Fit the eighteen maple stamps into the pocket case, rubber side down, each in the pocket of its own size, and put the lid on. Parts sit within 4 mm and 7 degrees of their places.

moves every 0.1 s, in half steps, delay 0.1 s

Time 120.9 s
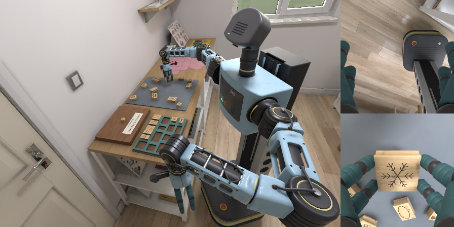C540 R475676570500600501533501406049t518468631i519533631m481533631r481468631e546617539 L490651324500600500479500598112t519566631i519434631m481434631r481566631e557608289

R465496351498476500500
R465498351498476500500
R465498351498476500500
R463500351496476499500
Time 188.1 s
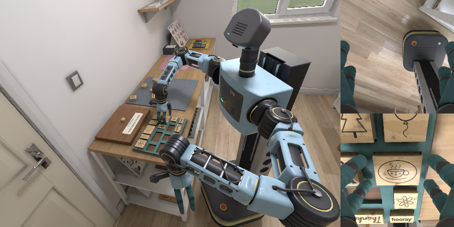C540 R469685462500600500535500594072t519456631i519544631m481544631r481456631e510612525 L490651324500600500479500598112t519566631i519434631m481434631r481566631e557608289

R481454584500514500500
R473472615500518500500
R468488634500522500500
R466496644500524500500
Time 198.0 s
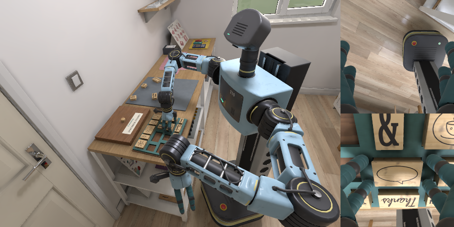C540 R477688443500600500535500594070t519457631i519543631m481543631r481458631e498611513 L490651324500600500479500598112t519566631i519434631m481434631r481566631e557608289

R502496500i500499500
R502494500
R502482500
R502468500
R502452500
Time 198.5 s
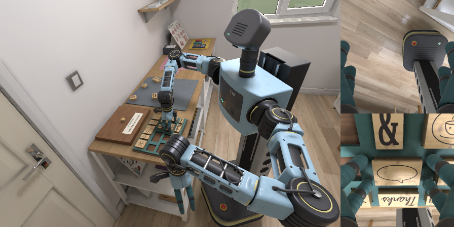C540 R477687443500600500535500594070t519457631i519543631m481543631r481458631e499611514 L490651324500600500479500598112t519566631i519434631m481434631r481566631e557608289

R502440500
R502436500
R502438500
R502452500
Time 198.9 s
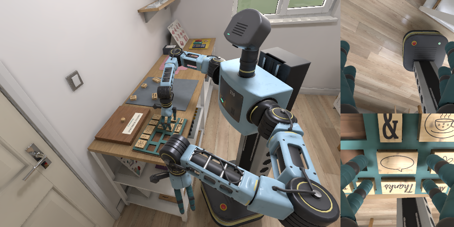C540 R477679443500600500535500594069t519457631i519543631m481543631r481457631e500608515 L490651324500600500479500598112t519566631i519434631m481434631r481566631e557608289

hold
hold
hold
R502498500
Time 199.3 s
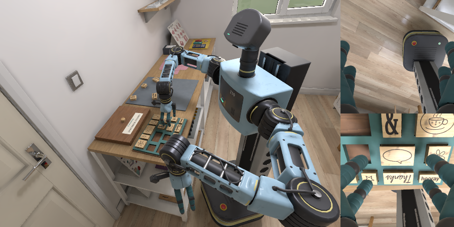C540 R477673443500600500535500594069t519457631i519543631m481543631r481457631e500607515 L490651324500600500479500598112t519566631i519434631m481434631r481566631e557608289

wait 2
B498498505
B493494515
B488488527
B484483538
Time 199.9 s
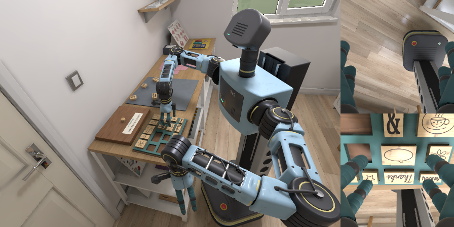C540 R477673442500600500533500594069t519457631i519543631m481543631r481457631e499606515 L492651323500600500478500598112t519566631i519434631m481434631r481566631e560608290

B480479547
B476475556
B473472564
B471468572
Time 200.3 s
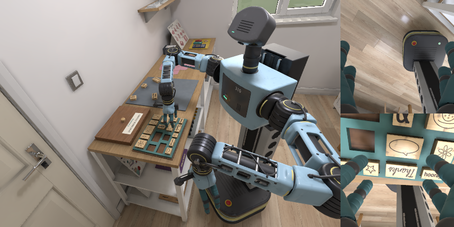C540 R482673437500600500519500598069t519457631i519543631m481543631r481457631e491606512 L515651323500600500463500593112t519566631i519434631m481434631r481566631e591608301

B469466577
B467464581
B466463583
B466462584
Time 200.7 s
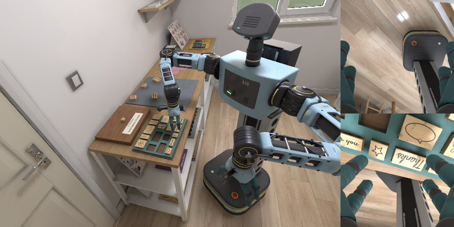C540 R489673432500600500496500600069t519457631i519543631m481543631r481457631e481606507 L546651327500600500443500582112t519566631i519434631m481434631r481566631e626608324

B467462583
B467464580
B469466576
B471468571
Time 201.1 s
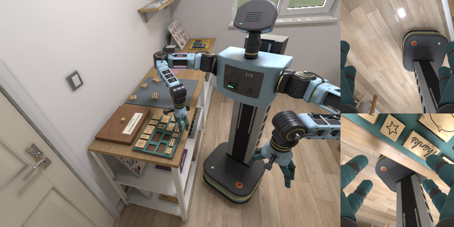C540 R497673428500600500473500596069t519457631i519543631m481543631r481457631e472607499 L577651340500600500426500567112t519566631i519434631m481434631r481566631e655608355

B474471565
B476476556
B480480547
B484484537
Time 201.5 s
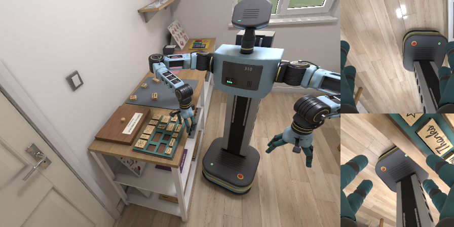C540 R504673427500600500456500590069t519457631i519543631m481543631r481457631e467607492 L599651354500600500415500553112t519566631i519434631m481434631r481566631e672608381

B489489526
B494494514
hold
hold
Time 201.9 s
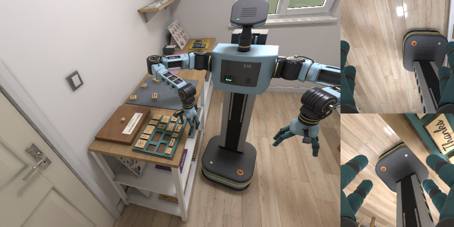C540 R506673426500600500450500587069t519457631i519543631m481543631r481457631e465607490 L606651360500600500412500547112t519566631i519434631m481434631r481566631e676608389

hold
hold
hold
hold
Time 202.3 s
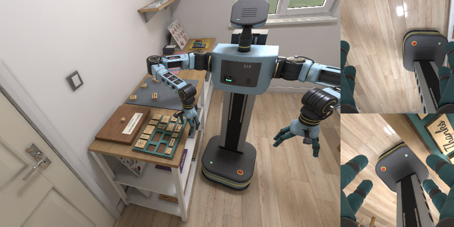C540 R507673426500600500451500587069t519457631i519543631m481543631r481457631e465606490 L606651360500600500412500547112t519566631i519434631m481434631r481566631e676608389

hold
hold
R484502515500514500500t500506500i500495500m500495500r500505500
R466504531500530500500
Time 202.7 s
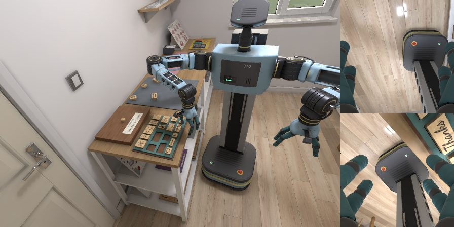C540 R506673426500600500451500587069t519457631i519543631m481543631r481458631e465607490 L606651360500600500412500547112t519566631i519434631m481434631r481566631e676608389

R450506543500544500500t500506500i500495500m500495500r500505500
R445508548500550500500t500502500m500497500
R442508549500550500500t500505500i500491500m500491500r500509500
R442508549500550500500t500502500i500497500m500497500r500503500
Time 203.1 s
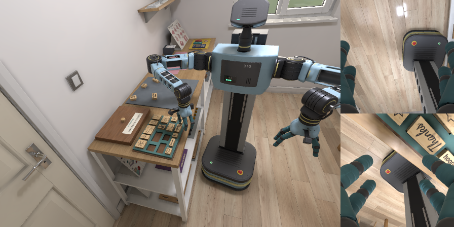C540 R499674432500600500472501596058t519463631i519538631m481538631r481463631e464609502 L606651360500600500412500547112t519566631i519434631m481434631r481566631e676608389

R442508549500552500500t500500501i500499500m500499500r500501500
R440508549502552500500t500498500i500502500m500502500r500498500
R440508549502552500500i500502500r500498500
R442508549501552502500
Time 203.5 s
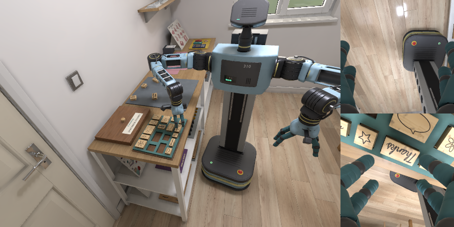C540 R491675439501600499496501600054t519464631i519535631m481535631r481465631e465611511 L606651360500600500412500547112t519566631i519434631m481434631r481566631e676608389

R442506549500552502500
R444506552500552502500
R446504552500550500500
R447504555502550500500
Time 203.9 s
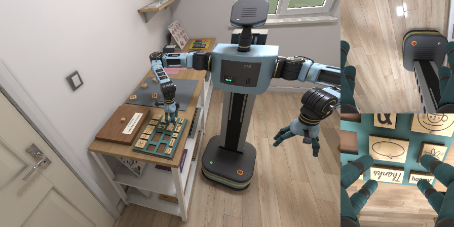C540 R480676447500600499529501596056t519464631i519536631m481536631r481464631e468614525 L606651360500600500412500547112t519566631i519434631m481434631r481566631e676608389

R449504557502552500500
R450502558502552500500
R452500560500552500500
R454500561500552500500e532516551
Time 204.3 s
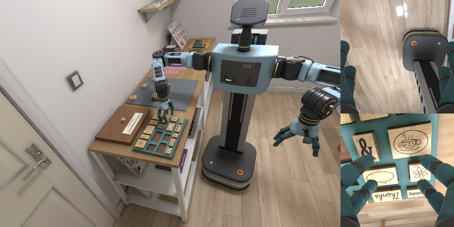C540 R471677456500600500555500584056t519464631i519536631m481536631r481464631e473615534 L606651360500600500412500547112t519566631i519434631m481434631r481566631e676608389

R454500561502552500500e531518549
R454500561502550500500
R454500561502550500500
R454500561500550500500
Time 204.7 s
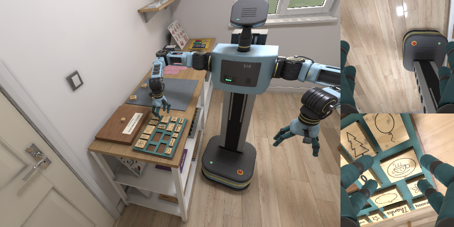C540 R464677466501600500576500565056t519464631i519536631m481536631r481464631e478618542 L606651360500600500412500547112t519566631i519434631m481434631r481566631e676608389

R456500561500552502500
R455498563501552502500
R456498561502552500500
R454498561502552500500e525508525
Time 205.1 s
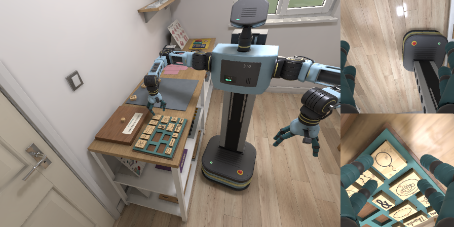C540 R457677474500600499590500544056t519464631i519536631m481536631r481464631e482619547 L606651360500600500412500547112t519566631i519434631m481434631r481566631e676608389

R454500561500552500500e525512523
R454500561500552500500e524514520
R456500561500552500500
R454498561502550500500
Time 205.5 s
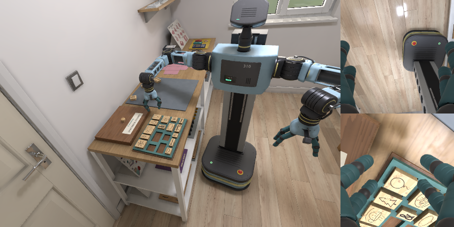C540 R448677485501600499599499513056t519464631i519536631m481536631r481464631e487621552 L606651360500600500412500547112t519566631i519434631m481434631r481566631e676608389

R454498561501550502500
R453498563501550502500
R455500563502552500500
R456500561500552500500e509504506
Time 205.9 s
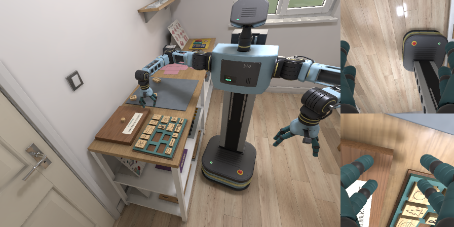C540 R441677495500600500599500485056t519464631i519536631m481536631r481464631e490621554 L606651360500600500412500547112t519566631i519434631m481434631r481566631e676608389

R456500561500552500500e507510504
R454498561500552502500
R454498561501552502500
R454498561502552500500
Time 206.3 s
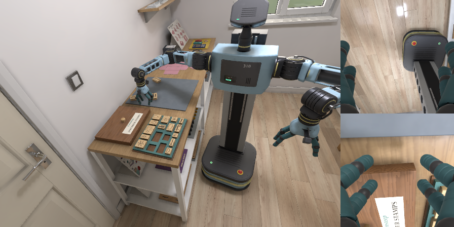C540 R433677504500600499590499457056t519464631i519536631m481536631r481464631e491622555 L606651360500600500412500547112t519566631i519434631m481434631r481566631e676608389

R456498561502550500500
R456498561500550500500
R456500561501550502500
R456500561501552502500e493504494
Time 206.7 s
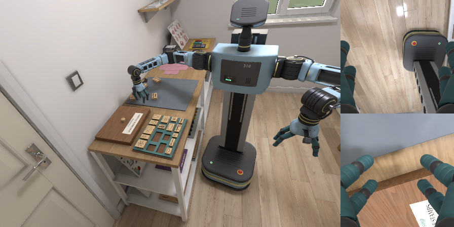C540 R426677513501600499577499436056t519464631i519536631m481536631r481464631e491622554 L606651360500600500412500547112t519566631i519434631m481434631r481566631e676608389

R454500561501552502500
R454498561500552500500
R454498559500552500500
R456498559502552500500
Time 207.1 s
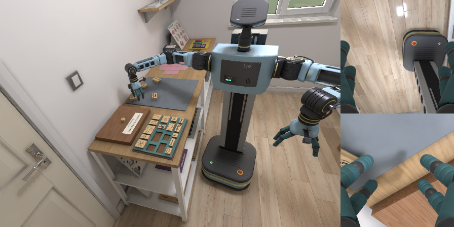C540 R419677522500600499555499417056t519464631i519536631m481536631r481464631e489622553 L606651360500600500412500547112t519566631i519434631m481434631r481566631e676608389

R456498561501552502500
R459498558501548502500
R471498542501534502500
R484498523
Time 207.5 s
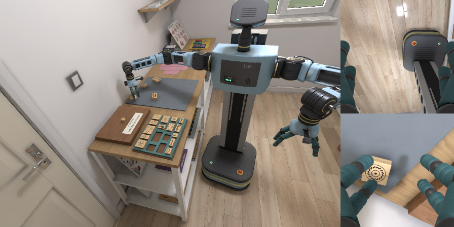C540 R411677532501600499529499404056t519464631i519536631m481536631r481464631e486621550 L606651360500600500412500547112t519566631i519434631m481434631r481566631e676608389

hold
hold
hold
hold
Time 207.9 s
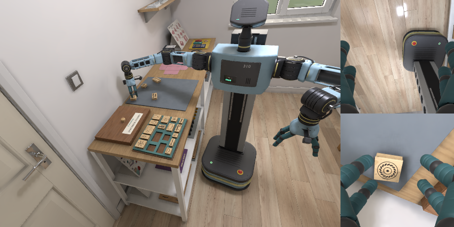C540 R409677535500600500521500402056t519464631i519536631m481536631r481464631e484620549 L606651360500600500412500547112t519566631i519434631m481434631r481566631e676608389

R502498500500502500500
R499498504500504500500
R487500519500516500500e491506487
R477504535500528500500
R474510539500532500500
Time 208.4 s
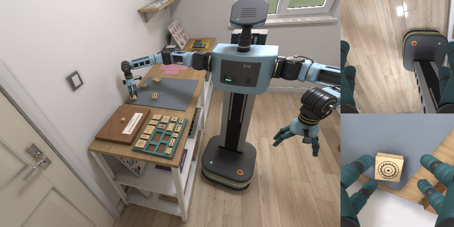C540 R408677535500600500519500402056t519464631i519536631m481536631r481464631e484620548 L606651360500600500412500547112t519566631i519434631m481434631r481566631e676608389

R478514532500526500500
R487512519500516502500
hold
hold
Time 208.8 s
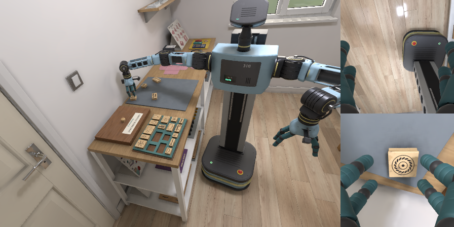C540 R404680540501600499504499400056t519464631i519536631m481536631r481464631e480620545 L605651360500600500412500547112t519566631i519434631m481434631r481566631e676608389

hold
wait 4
R504496501
hold
hold
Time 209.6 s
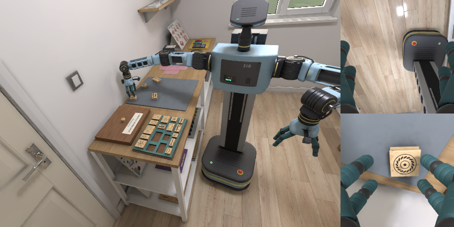C540 R404680541500600499503499400056t519464631i519536631m481536631r481464631e481620545 L606651360500600500412500547112t519566631i519434631m481434631r481566631e676608389

hold
R502508492
R502520484500498500500
R501530480
R502536484
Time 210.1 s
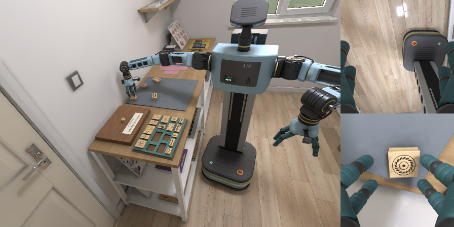C540 R404682539500600499503499400056t519464631i519536631m481536631r481464631e480620544 L606651360500600500412500547112t519566631i519434631m481434631r481566631e676608389

R500534490500498500500
R501530496
hold
hold
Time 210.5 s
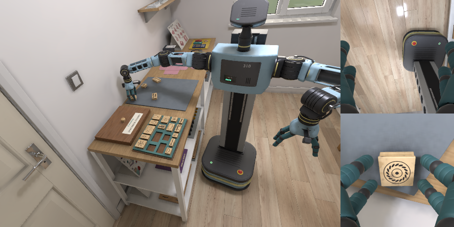C540 R404687538500600500504500400056t519464631i519536631m481536631r481464631e479621543 L606651360500600500412500547112t519566631i519434631m481434631r481566631e676608389

hold
hold
R504500501t500505500i500495500m500495500r500505500
hold
Rt500505500i500495500m500495500r500505500
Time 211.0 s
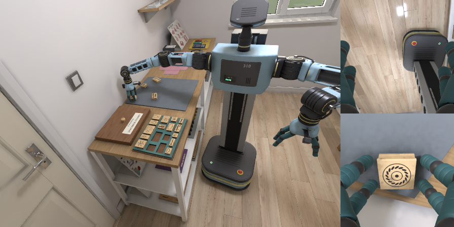C540 R404688538500600500504500400054t519465631i519535631m481535631r481465631e479621543 L606651360500600500412500547112t519566631i519434631m481434631r481566631e676608389

R502500500t500505500i500495500m500495500r500505500
Rt500505500i500495500m500495500r500505500
R502494500t500505500i500495500m500495500r500505500
R502470500t500502500i500496499m500496499r500504499
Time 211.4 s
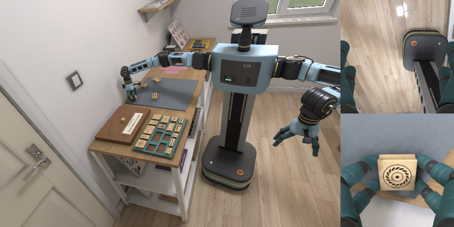C540 R404688538500600500504500400043t519471631i519530631m481530631r481470631e479621543 L606651360500600500412500547112t519566631i519434631m481434631r481566631e676608389

R503446497500496500500t500505499i500489498m500490498r500510498
R508430484500482500500t500509498i500484496m500484496r500515496
R515430465500466500500r500515496
R522448444502454500500t500509498e513500514
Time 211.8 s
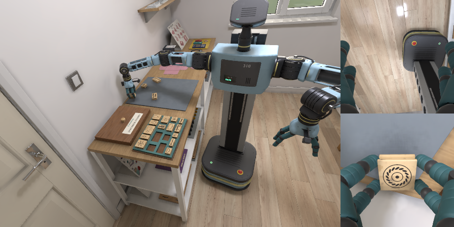C540 R404681536500600500509500400041t519471631i519529631m481529631r481471631e480620544 L605651360500600500412500547112t519566631i519434631m481434631r481566631e676608389

R528468429500450500500e510506511
R531486417500448500500e505510505
R532494413500448500500
R535498412500448500500
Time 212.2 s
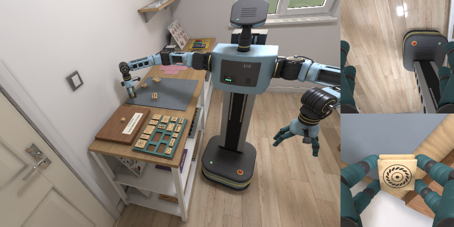C540 R408676525500600500535500406041t519472631i519529631m481529631r481472631e482620546 L606651360500600500412500547112t519566631i519434631m481434631r481566631e676608389

R535498412498448500500
R535498412499448498500
R535498412499448498500
R533498411499448498500
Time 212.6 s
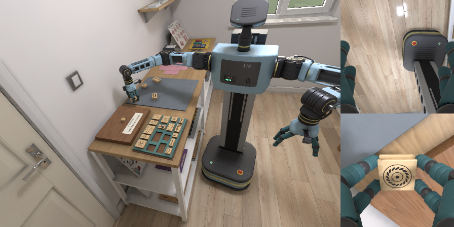C540 R413676511500600500560500420041t519472631i519529631m481529631r481472631e482620546 L606651360500600500412500547112t519566631i519434631m481434631r481566631e676608389

R533498411498448500500
R534498414498448500500
R534498414500448500500
R534498414500450500500
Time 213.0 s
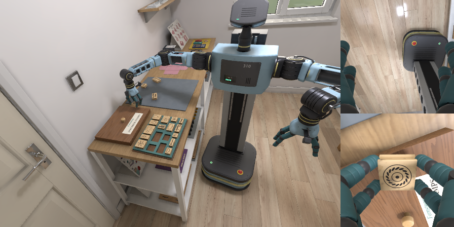C540 R419676495500600500583500444041t519472631i519529631m481529631r481472631e479618543 L606651360500600500412500547112t519566631i519434631m481434631r481566631e676608389

R533498411498450500500
R533498411498448500500
R533498411498448500500
R535498412500448500500
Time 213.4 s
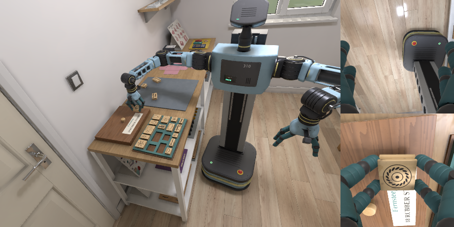C540 R423676482500600500594500466041t519472631i519529631m481529631r481472631e476617539 L606651360500600500412500547112t519566631i519434631m481434631r481566631e676608389

R534498414500450500500
R534498414498448500500
R532498413498448500500
R532496413498448500500
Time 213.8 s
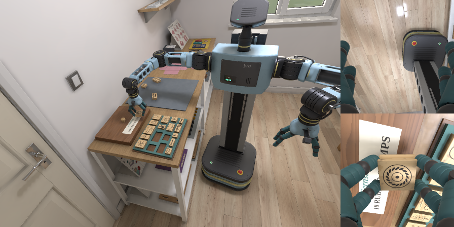C540 R429676466500600500600500498041t519472631i519529631m481529631r481472631e471614530 L606651360500600500412500547112t519566631i519434631m481434631r481566631e676608389

R533496411500448500500
R533498411498450500500
R535498412498450500500
R534498414498450500500
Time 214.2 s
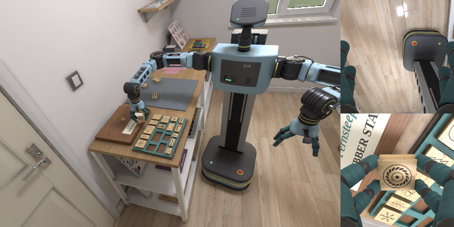C540 R434676452500600500597499526041t519472631i519529631m481529631r481472631e467613521 L606651360500600500412500547112t519566631i519434631m481434631r481566631e676608389

R534496414500448502500e485484428
R532498413500448502500e487484427
R532498413498448500500e490480423
R532498413498448500500e493488422
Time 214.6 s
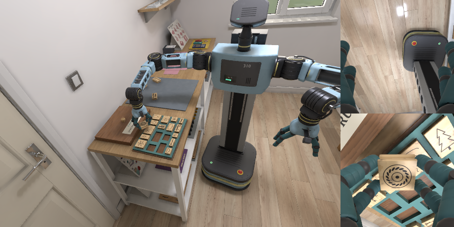C540 R439676438500600501585500553041t519472631i519529631m481529631r481472631e465610509 L606651360500600500412500547112t519566631i519434631m481434631r481566631e676608389

R532496413498448500500e497486421
R532498413498450501500e500492419
R532498413498450501500
R532498413498448501500
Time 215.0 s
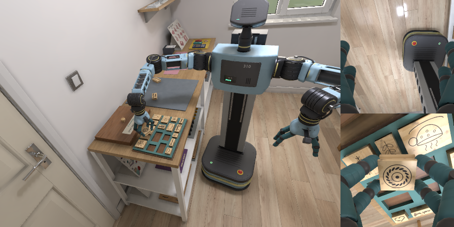C540 R444676424500600500567500575041t519472631i519529631m481529631r481472631e465608497 L606651360500600500412500547112t519566631i519434631m481434631r481566631e676608389

R534500416500448500500
R532512421500450500500
R527524433500454500500
R518536455498466501500
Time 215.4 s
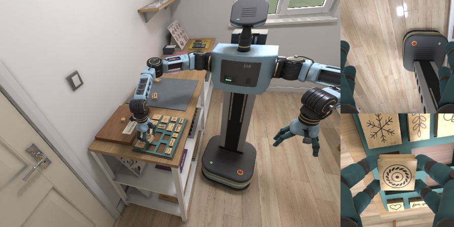C540 R448677412501600501546499589041t519472631i519529631m481529631r481472631e466609487 L606651360500600500412500547112t519566631i519434631m481434631r481566631e676608389

R510536478498480501500
R503526495
hold
hold
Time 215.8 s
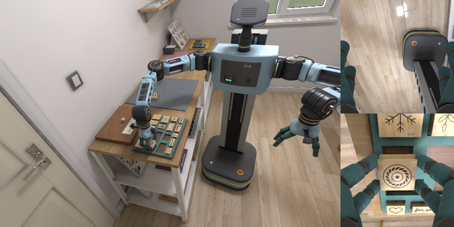C540 R449682407500600500535500594041t519472631i519529631m481529631r481472631e467611481 L606651360500600500412500547112t519566631i519434631m481434631r481566631e676608389

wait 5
R500500502
hold
hold
R501498502
